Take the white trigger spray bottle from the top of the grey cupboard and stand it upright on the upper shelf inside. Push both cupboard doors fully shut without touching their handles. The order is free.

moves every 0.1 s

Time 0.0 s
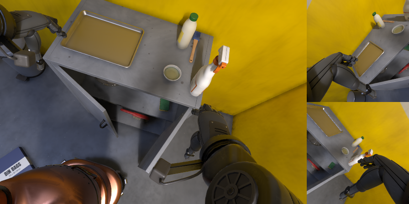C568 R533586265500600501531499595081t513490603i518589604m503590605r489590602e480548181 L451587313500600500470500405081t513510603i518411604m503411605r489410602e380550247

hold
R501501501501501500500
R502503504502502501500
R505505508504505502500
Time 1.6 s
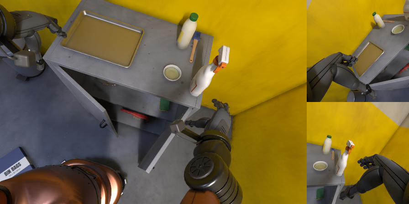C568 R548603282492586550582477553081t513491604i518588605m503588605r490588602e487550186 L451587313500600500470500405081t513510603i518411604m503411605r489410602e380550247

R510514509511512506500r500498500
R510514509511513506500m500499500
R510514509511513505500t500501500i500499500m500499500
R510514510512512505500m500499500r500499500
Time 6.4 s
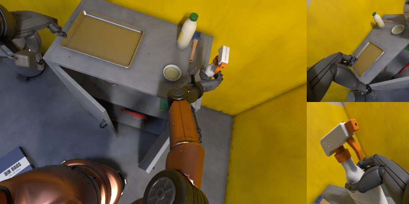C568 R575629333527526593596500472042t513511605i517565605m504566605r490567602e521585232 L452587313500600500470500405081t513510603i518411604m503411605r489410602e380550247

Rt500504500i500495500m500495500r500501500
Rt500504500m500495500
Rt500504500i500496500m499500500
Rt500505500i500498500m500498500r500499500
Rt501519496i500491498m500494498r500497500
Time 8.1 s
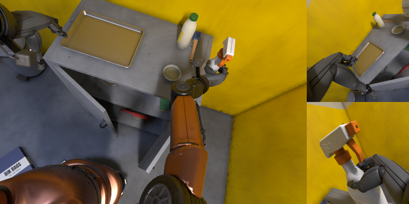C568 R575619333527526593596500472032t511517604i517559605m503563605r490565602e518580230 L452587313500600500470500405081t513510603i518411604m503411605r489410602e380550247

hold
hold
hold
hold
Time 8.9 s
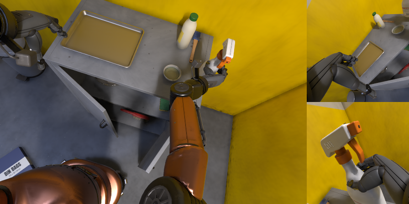C568 R574619332527526593596500473032t512517604i517560605m503563605r489565602e518579229 L452587314500600500470499405081t513510603i518411604m503411605r489410602e380550247

R483494478501501500500
R477494470
R470495463
R466497460
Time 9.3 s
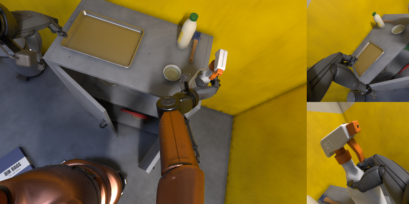C568 R563618318527526593596500472032t512517604i517560605m503563605r489565602e515570220 L452587313500600500470499405081t513510603i518411604m503411605r489410602e380550247

R464501459
R463506460
R463513463
R464520468499499500500
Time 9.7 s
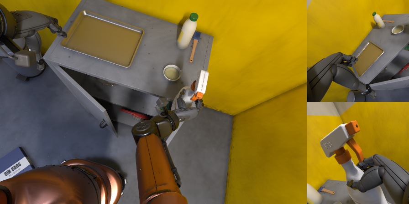C568 R547623302527526593596500472032t512517604i517560605m503563605r489565602e509562211 L452587313500600500470500405081t513510603i518411604m503411605r489410602e380550247

R466531477499498500500
R470540485500498501500e516517517
R476546494500497501500e523529526
R481548501500496500500
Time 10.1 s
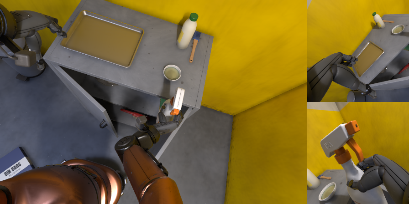C568 R535641297524527593597500475032t512517604i517560605m503562605r489565602e514568217 L452587313500600500470500405081t513510603i518411604m503411605r489410602e380550247

R483550504500496500500
R483550504500496500500
R484550504500496500500
R484549504500496500500
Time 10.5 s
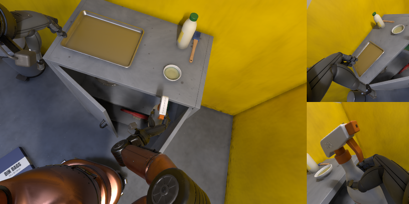C568 R528664299518527595598500481032t512517604i517560605m503562605r489565602e523588232 L452587313500600500470500405081t513510603i518411604m503411605r489410602e380550247

R484549504500496501500
R484549505500496501500
R484549506500496500500t506534487i500480493r500496499
R485549508500495500500
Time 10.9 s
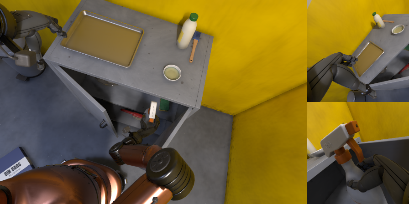C568 R521687302512527596599500488032t512517604i517559605m503562605r489564602e524610243 L452587313500600500470500405081t513510603i518411604m503411605r489410602e380550247

R486547513500495500500
R488545519499495500500
R492541527499494500500
R495534535500493500500
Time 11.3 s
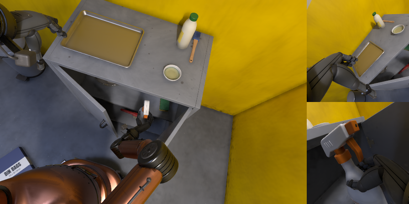C568 R517707313503527596600500497032t513516604i517559605m503562605r489564602e520629251 L452587313500600500470500405081t513510603i518411604m503411605r489410602e380550247

R499526543500493500500
R502520548499494500500
R503516549499494500500
R502515549499493501500
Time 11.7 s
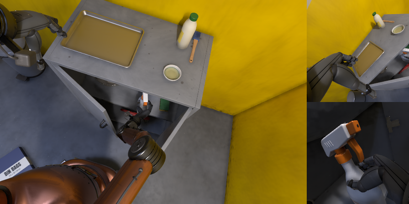C568 R517717334494528596600500507032t513516604i517559605m503562605r489564602e513640256 L452587313500600500470500405081t513510603i518411604m503411605r489410602e380550247

R502518546499494501500
R502520541500495500500
R501520530500496500500
R501519520500497500500
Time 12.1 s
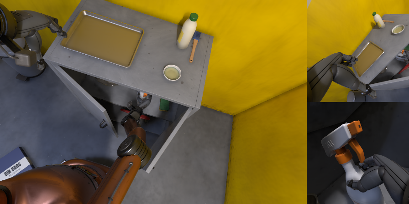C568 R517727350486528595599501514032t513516604i517559605m503562605r489564602e503653259 L452587314500600500470500405081t513510603i518411604m503411605r489410602e380550247

R501517512500498500500
R501514506
R501510503
R501507501
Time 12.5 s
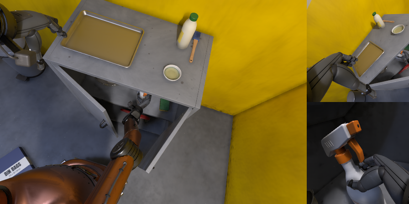C568 R517733353485528595599500516032t513516605i517559605m503562605r489564602e496664257 L452587313500600500470500405081t513510603i518411604m503411605r489410602e380550247

R501503500
hold
hold
R499502499t501527492i500485496m501491498r500498500
Rt500510498i500495499m500497499r500499500
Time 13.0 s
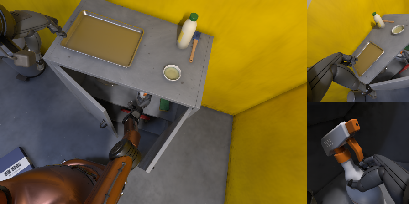C568 R517734353485527595599500516032t514516605i517560605m503562605r489564602e495666257 L451587313500600500470500405081t513510603i518411604m503411605r489410602e380550247

Rt500499500i500501500m500501500r500501500
Rt500497500i499503500m499503500r500503500
Rt500496500i499505500m500505500r500505500
Rt499485499i500517500m500516500r500515500
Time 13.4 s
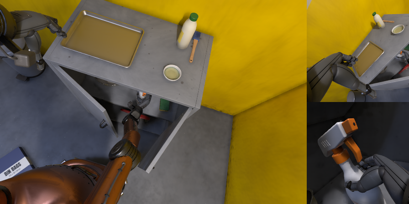C568 R517734353485528595599500516043t515510605i517564605m503566606r489568602e495666257 L451587313500600500470500405081t513510603i518411604m503411605r489410602e380550247

Rt498483499i501516500
Rt498488499m500509500r500508500
Rt499498500
hold
Rt500503500
Rt500502500
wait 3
R500500500
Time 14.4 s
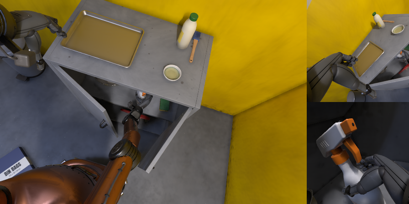C568 R517734353485528595599500516066t513500604i518578605m503578606r489579602e495666257 L451587313500600500470500405081t513510603i518411604m503411605r489410602e380550247

R501501501
hold
hold
hold
